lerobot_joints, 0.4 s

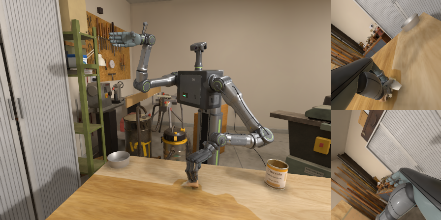R joints 86 -1 103 -1 -101 98, 708 60 843, 59 79 -17, 80 -60 3, 114, tips 18 -13 147, 25 124 148, 5 125 149, -15 125 145, -33 123 122. L joints -10 44 117 31 -49 2, 520 481 101, 28 14 -95, -94 25 -24, 0, tips 18 -47 149, 25 -64 151, 5 -61 149, -15 -57 145, -33 -60 130. Torso joints 695. Camera 1068 1072 645, -53 -82 -22, -84 54 0
{"right_j1.pos": 86.3, "right_j2.pos": -0.5, "right_j3.pos": 102.8, "right_j4.pos": -0.7, "right_j5.pos": -101.0, "right_j6.pos": 98.3, "right_grip.pos": 100, "right_thumb_x.pos": 17.8, "right_thumb_y.pos": -12.6, "right_thumb_z.pos": 147.0, "right_index_x.pos": 25.1, "right_index_y.pos": 124.1, "right_index_z.pos": 148.4, "right_middle_x.pos": 4.7, "right_middle_y.pos": 124.6, "right_middle_z.pos": 149.1, "right_ring_x.pos": -14.9, "right_ring_y.pos": 125.1, "right_ring_z.pos": 144.7, "right_little_x.pos": -33.4, "right_little_y.pos": 122.9, "right_little_z.pos": 122.4, "left_j1.pos": -9.7, "left_j2.pos": 44.0, "left_j3.pos": 117.2, "left_j4.pos": 30.9, "left_j5.pos": -49.4, "left_j6.pos": 2.0, "left_grip.pos": 0, "left_thumb_x.pos": 17.6, "left_thumb_y.pos": -47.3, "left_thumb_z.pos": 148.8, "left_index_x.pos": 25.0, "left_index_y.pos": -63.6, "left_index_z.pos": 150.5, "left_middle_x.pos": 4.9, "left_middle_y.pos": -60.5, "left_middle_z.pos": 149.3, "left_ring_x.pos": -14.7, "left_ring_y.pos": -57.0, "left_ring_z.pos": 145.0, "left_little_x.pos": -32.6, "left_little_y.pos": -59.7, "left_little_z.pos": 129.8, "t1.pos": 694.8}

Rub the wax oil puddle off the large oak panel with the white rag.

{"right_j1.pos": 86.3, "right_j2.pos": -0.5, "right_j3.pos": 102.7, "right_j4.pos": -0.7, "right_j5.pos": -100.9, "right_j6.pos": 98.3, "right_grip.pos": 100, "right_thumb_x.pos": 17.7, "right_thumb_y.pos": -12.6, "right_thumb_z.pos": 147.0, "right_index_x.pos": 25.1, "right_index_y.pos": 124.1, "right_index_z.pos": 148.4, "right_middle_x.pos": 4.7, "right_middle_y.pos": 124.6, "right_middle_z.pos": 149.1, "right_ring_x.pos": -14.9, "right_ring_y.pos": 125.1, "right_ring_z.pos": 144.7, "right_little_x.pos": -33.4, "right_little_y.pos": 122.9, "right_little_z.pos": 122.4, "left_j1.pos": -6.1, "left_j2.pos": 36.7, "left_j3.pos": 118.4, "left_j4.pos": 27.0, "left_j5.pos": -56.2, "left_j6.pos": -0.4, "left_grip.pos": 0, "left_thumb_x.pos": 23.8, "left_thumb_y.pos": -90.7, "left_thumb_z.pos": 125.5, "left_index_x.pos": 22.6, "left_index_y.pos": -35.6, "left_index_z.pos": 137.3, "left_middle_x.pos": 5.8, "left_middle_y.pos": -48.6, "left_middle_z.pos": 142.8, "left_ring_x.pos": -14.7, "left_ring_y.pos": -56.9, "left_ring_z.pos": 145.0, "left_little_x.pos": -32.7, "left_little_y.pos": -59.9, "left_little_z.pos": 129.8, "t1.pos": 694.7}
